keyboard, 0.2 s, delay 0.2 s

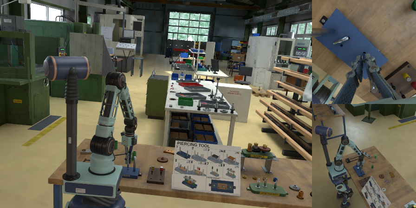R -124 818 1725, 0 100 -1, 57 1 82, 9. Base. Camera 906, 2 23 97, 100 -8 0

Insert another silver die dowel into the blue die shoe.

> x9
